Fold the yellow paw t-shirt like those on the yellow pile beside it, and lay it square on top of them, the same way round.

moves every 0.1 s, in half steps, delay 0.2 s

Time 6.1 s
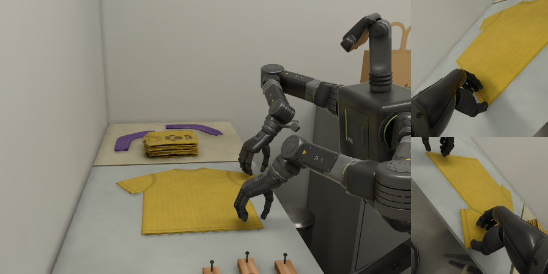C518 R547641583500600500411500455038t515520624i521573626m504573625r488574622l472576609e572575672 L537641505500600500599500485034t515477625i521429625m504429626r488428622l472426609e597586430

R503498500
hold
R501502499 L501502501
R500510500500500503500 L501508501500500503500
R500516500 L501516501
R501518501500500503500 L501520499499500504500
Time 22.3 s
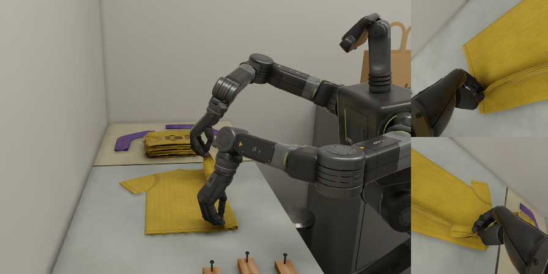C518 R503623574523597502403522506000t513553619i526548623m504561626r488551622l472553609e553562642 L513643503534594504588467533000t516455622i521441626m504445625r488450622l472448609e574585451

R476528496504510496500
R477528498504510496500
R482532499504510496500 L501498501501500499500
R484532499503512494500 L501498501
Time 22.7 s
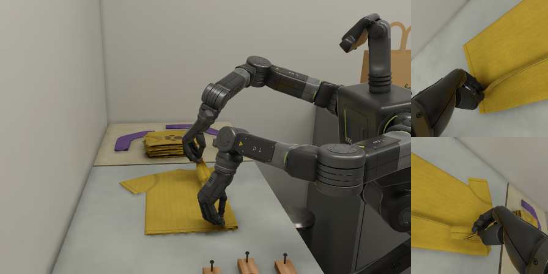C518 R497628573527596503404526514000t513553619i526548623m504561626r488551622l472553609e551564635 L513642502533594504589467533000t516455622i521441626m504445625r488450622l472448609e574584451

R489536497503512494500
R490534499504510496500
R493536499504510496500 L503498500
R497534500504510496500
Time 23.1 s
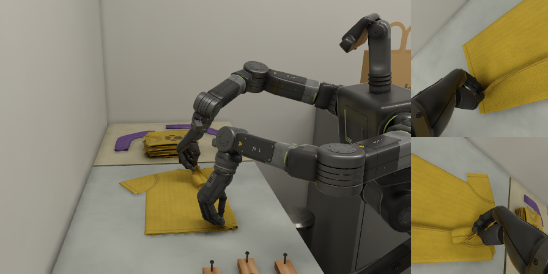C518 R494635573530595503407529521000t513553619i526548623m504561626r488551622l472553609e548568630 L513643503534594505588467533000t516455622i521441626m504445625r488450622l472448609e574585451

R500522500
hold
hold
hold
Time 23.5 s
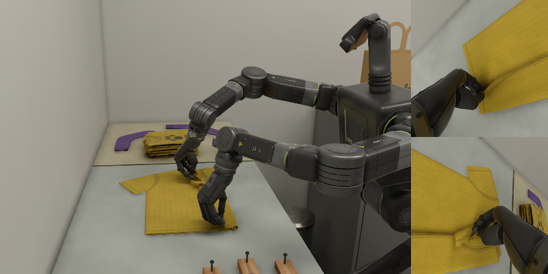C518 R492642572534594504409532528000t513553619i526548623m504561626r488551622l472553609e546572626 L513643503534594505588466533000t516455622i521441626m504445625r488450622l472448609e574585451

R500498503499498504500t507522486i493489494m501485493r500501500 L501498501499502504500t504470482i499524489m501510495
R500498503499496507500t504508496i494497498m501490496r500504500l500503500 L500496500499502507500t502484493i499515494m500505498r499496500l500497500
R499498504497496509500t502489503i495506501m501496498r500507500l500506500 L500496500499504510500t499503501i500504498m500498500r499492500l500494500
R497496503496494510500t502483505i496509502m501497499r500507500 L499496499500504511500t499509502i500501499m500497500
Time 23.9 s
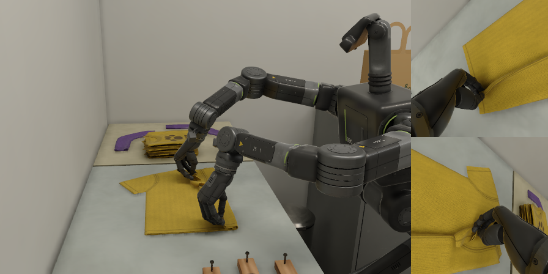C518 R492642573532595504409530527000t513552619i526548623m503561626r488551622l472553609e546572626 L513643503532595504589468532000t516455622i521441626m504445625r488450622l472448609e574585450

R496498502496494510500t506476506i498513502m501498498r500507500l500507500 L497496500500504511500t499515502i501498499m500493500r500492500l499492500
R496498502497494511500t509478506i498512503m500497498r500504500 L496496499499504510500t499511502i501499500m500496501r500497500l500496500
R494498500499494510500t504488502i497511501m500503499r500505500l500506500 L494496500499504510500t500508501i500495500m500494500r500495500l500493500
R493498502497494509500t500498500i498508501e503494506 L494498497499504510500t500502500m500498500l501496500
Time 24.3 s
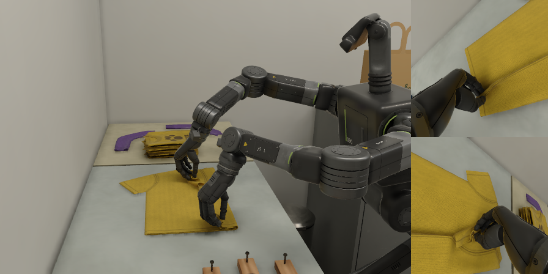C518 R491642573526597503406525523010t515534624i521559625m504560625r488560622l472561609e547572629 L512642502526597503592475530010t515465624i521441625m504440625r487440621l472440609e575585449

R492498500496492510500t498500499i499506500m500506500r500505500l500505500 L494498497500504511500t500503500i500495500m500496500r500495500l501494500
R493498499496490513500i501500500m500504501 L493496499500504511500t500501500i500498500m500498500r500497500l500498500
R493498499496488513500t499497500i502500500m500505501r500504500l500505500 L493496499499506510500t500504500i500495500m500495500r500495500l500495500
R492498500496488513500m500503500r500503500 L490496499499506510500t500502500i500498500m500498500r500498500l500498500
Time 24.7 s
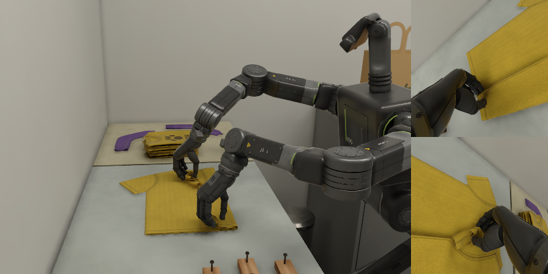C518 R489642573520598502404519519022t516528625i519569626m504563625r488564622l472566609e548571631 L510642502520598502594481528018t515470624i521437625m504437625r487436621l473434609e576585447

R489500500497488511500t500496500i501502500m500504500r500504500l500504500 L489498497499506510500t500505500i500495500m500495500r501495500l500495500
R487500499497488511500t500498500i500501500m500502500r500502500l500502500 L489498497500506511500t500502500i500498500m500498500r501498500l500498500
R486500497496488513500t500496500i500503500m500504500r500504500l500504500 L486496497500506511500t500505500i500495500m500495500r500495500l500495500
R487498499496488513500 L487496499500506508500t500504500
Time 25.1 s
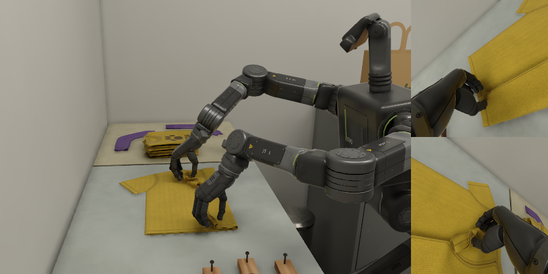C518 R486643573511599502401510509029t515525624i521569626m504569625r488569622l472571609e548571634 L507642501512599501596488524028t515474624i521432625m504431625r488431621l472429609e577586446

L491496497500504506500
R499498501500496503500 L499498499
hold
hold
